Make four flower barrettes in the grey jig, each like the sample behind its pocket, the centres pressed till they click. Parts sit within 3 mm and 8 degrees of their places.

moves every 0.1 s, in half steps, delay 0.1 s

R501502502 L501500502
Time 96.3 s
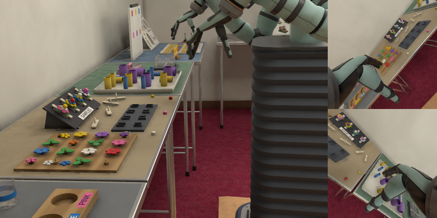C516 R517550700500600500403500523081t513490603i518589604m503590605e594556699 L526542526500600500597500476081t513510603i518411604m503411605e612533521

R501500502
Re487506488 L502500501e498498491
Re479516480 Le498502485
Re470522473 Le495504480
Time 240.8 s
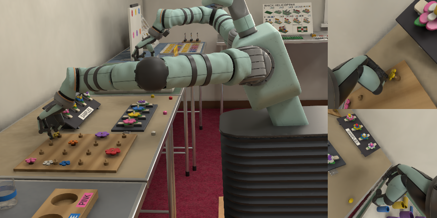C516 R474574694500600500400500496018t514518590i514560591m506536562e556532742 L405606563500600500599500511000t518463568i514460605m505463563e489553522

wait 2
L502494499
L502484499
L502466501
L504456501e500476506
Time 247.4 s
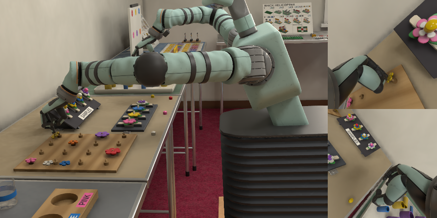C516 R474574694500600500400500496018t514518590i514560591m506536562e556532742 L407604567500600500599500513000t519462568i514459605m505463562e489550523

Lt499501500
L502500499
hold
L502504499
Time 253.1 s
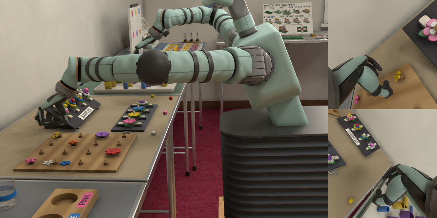C516 R474574694500600500400500496018t514518590i514560591m506536562e556532742 L408598563500600500599500513020t514483590i514438591m505463562e491548520

L507506521
L505504512
hold
hold
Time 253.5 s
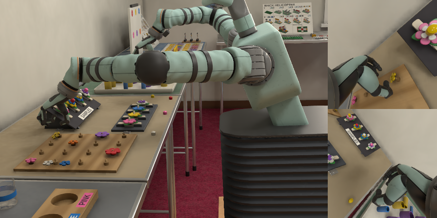C516 R474574694500600500400500496018t514518590i514560591m506536562e556532742 L408599566500600500599500513020t514483590i514438591m505463562e490549521

hold
Lt508496503i500495502m500500504
Lt529481502i500474506m499493524
Lt541464493i502458501m498460542
Lt534451479i507453489m498422527
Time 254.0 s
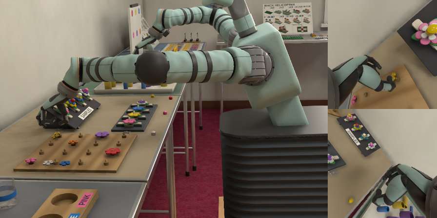C516 R474574694500600500400500496018t514518590i514560591m506536562e556532742 L408599566500600500599500513020t533474594i513421597m505461579e490549521

Lt509448470i507470487m500421501
Lt493461475i506486490m501450484
Lt489479485i503494495m501482488
Lt492494498i500503503m500501500
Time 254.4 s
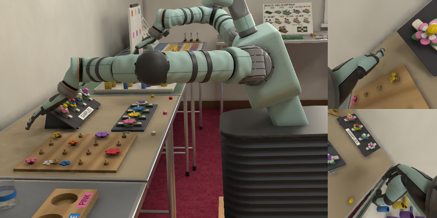C516 R474574694500600500400500496018t514518590i514560591m506536562e556532742 L408599566500600500599500513024t554417563i521383584m503377592e490549521

Lt496510508i494529520m499528513
Lt491523512i492556524m500570504
Lt483534508i495567514m502577475
Lt473538498m502551460
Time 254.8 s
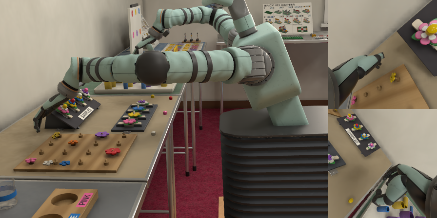C516 R474574694500600500400500496018t514518590i514560591m506536562e556532742 L408599566500600500599500513000t543429573i514421606m503429603e490549521

Lt480527495i501524498m502519470
Li500506499
Lt495505498i500502500m500501494
L502502499t498502499i500503499m500500496
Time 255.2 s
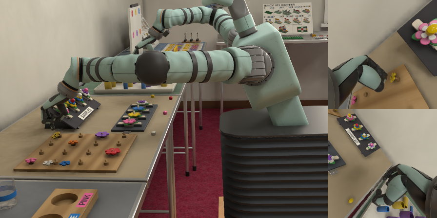C516 R474574694500600500400500496018t514518590i514560591m506536562e556532742 L408599566500600500599500513000t520460569i514455606m505463566e490549521

L499516502t498502499i501505499
L496532505
L497526503
L500510500499498502500
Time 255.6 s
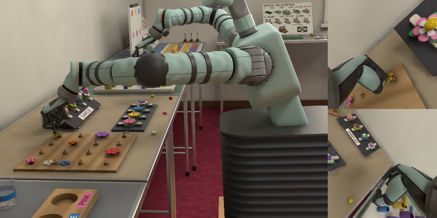C516 R474574694500600500400500496018t514518590i514560591m506536562e556532742 L407604567500600500599500513000t518462568i515460605m505463562e489551522

hold
L504500501i499499500
hold
L502504501i499498501
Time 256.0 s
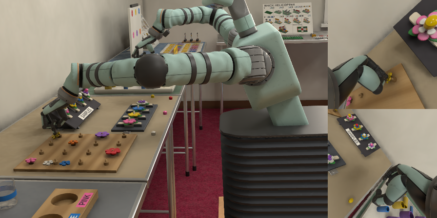C516 R474574694500600500400500496018t514518590i514560591m506536562e556532742 L407604567499600500599501514000t518463568i515461604m505463562e489551522

Li500499500
L502506499i499498501
L502506499i500499500
L503504497i499498501
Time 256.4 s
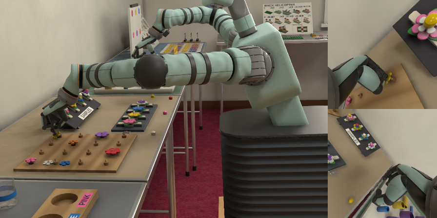C516 R474574694500600500400500496018t514518590i514560591m506536562e556532742 L407604567499600500599501514000t518463568i514460605m505463562e489551522

L505504491
L506504487
L506502487i500501500
L503502488
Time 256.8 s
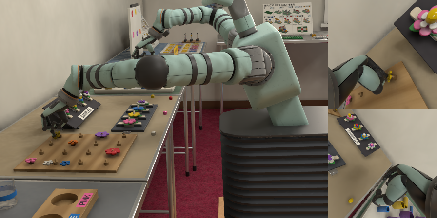C516 R473574694500600500400500496018t514518590i514560591m506536562e556532742 L408605565499600500599501514000t518463568i514458605m505463562e489552521

L503504490i500502499
L505508491e499496502
L504508493
L504504493
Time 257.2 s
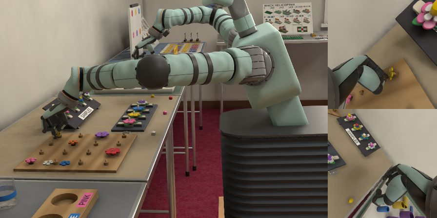C516 R474574694500600500400500496018t514518590i514560591m506536562e556532742 L408606563499600500599501514000t518463568i515461604m505463562e490551520

L504502493i500499500
hold
Li500499500
Li500499500
hold
Li500499500
L502492501
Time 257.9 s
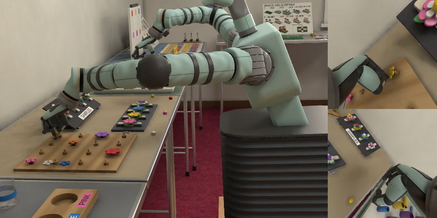C516 R474574694500600500400500496018t514518590i514560591m506536562e556532742 L408606562500600500599500514000t518463568i515462604m505463562e491551519

L502482501i500499500
L502466499
L502458499
L502474501i500499500
